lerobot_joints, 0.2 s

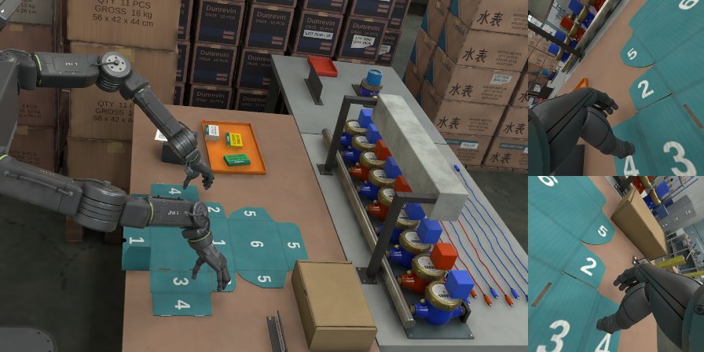R joints 85 21 -117 63 65 -58 70, 648 -185 892, -18 -14 -97, 95 -27 -14, 60, tips 13 3 105, 18 76 106, 3 76 105, -11 76 102, -23 77 91. L joints 88 28 -120 69 64 -57 73, 638 233 896, -18 13 -98, -94 -32 13, 61, tips 13 -3 104, 18 -76 105, 3 -76 105, -11 -76 103, -23 -76 91. Torso joints 788. Base. Camera 424 -1370 2053, 21 81 -55, 97 -14 18
{"right_j1.pos": 85.3, "right_j2.pos": 20.7, "right_j3.pos": -117.0, "right_j4.pos": 62.7, "right_j5.pos": 64.7, "right_j6.pos": -58.3, "right_j7.pos": 70.1, "right_grip.pos": 75, "right_thumb_x.pos": 12.9, "right_thumb_y.pos": 2.9, "right_thumb_z.pos": 104.9, "right_index_x.pos": 18.1, "right_index_y.pos": 75.8, "right_index_z.pos": 105.7, "right_middle_x.pos": 3.1, "right_middle_y.pos": 75.6, "right_middle_z.pos": 105.1, "right_ring_x.pos": -10.6, "right_ring_y.pos": 76.2, "right_ring_z.pos": 101.9, "right_little_x.pos": -23.2, "right_little_y.pos": 77.3, "right_little_z.pos": 90.9, "left_j1.pos": 87.8, "left_j2.pos": 27.7, "left_j3.pos": -119.8, "left_j4.pos": 68.6, "left_j5.pos": 64.2, "left_j6.pos": -56.6, "left_j7.pos": 72.6, "left_grip.pos": 75, "left_thumb_x.pos": 12.7, "left_thumb_y.pos": -2.7, "left_thumb_z.pos": 104.5, "left_index_x.pos": 17.9, "left_index_y.pos": -76.2, "left_index_z.pos": 105.0, "left_middle_x.pos": 3.5, "left_middle_y.pos": -76.0, "left_middle_z.pos": 104.9, "left_ring_x.pos": -10.6, "left_ring_y.pos": -75.6, "left_ring_z.pos": 102.5, "left_little_x.pos": -23.4, "left_little_y.pos": -76.4, "left_little_z.pos": 91.2, "t1.pos": 788.0, "forward.pos": 0.0, "left.pos": 0.0, "turn_left.pos": 0.0}

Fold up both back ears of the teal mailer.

{"right_j1.pos": 81.7, "right_j2.pos": 18.7, "right_j3.pos": -117.0, "right_j4.pos": 58.4, "right_j5.pos": 63.4, "right_j6.pos": -55.4, "right_j7.pos": 70.3, "right_grip.pos": 75, "right_thumb_x.pos": 12.9, "right_thumb_y.pos": 2.8, "right_thumb_z.pos": 104.9, "right_index_x.pos": 18.1, "right_index_y.pos": 76.1, "right_index_z.pos": 105.7, "right_middle_x.pos": 3.5, "right_middle_y.pos": 76.3, "right_middle_z.pos": 105.6, "right_ring_x.pos": -10.6, "right_ring_y.pos": 76.9, "right_ring_z.pos": 102.0, "right_little_x.pos": -23.4, "right_little_y.pos": 77.9, "right_little_z.pos": 91.2, "left_j1.pos": 83.8, "left_j2.pos": 24.4, "left_j3.pos": -120.3, "left_j4.pos": 62.6, "left_j5.pos": 63.8, "left_j6.pos": -53.1, "left_j7.pos": 71.7, "left_grip.pos": 76, "left_thumb_x.pos": 12.7, "left_thumb_y.pos": -2.7, "left_thumb_z.pos": 104.5, "left_index_x.pos": 17.9, "left_index_y.pos": -76.3, "left_index_z.pos": 105.0, "left_middle_x.pos": 3.5, "left_middle_y.pos": -76.0, "left_middle_z.pos": 105.0, "left_ring_x.pos": -10.6, "left_ring_y.pos": -75.8, "left_ring_z.pos": 102.5, "left_little_x.pos": -23.6, "left_little_y.pos": -77.1, "left_little_z.pos": 91.3, "t1.pos": 788.1, "forward.pos": -0.1, "left.pos": 0.0, "turn_left.pos": 0.0}
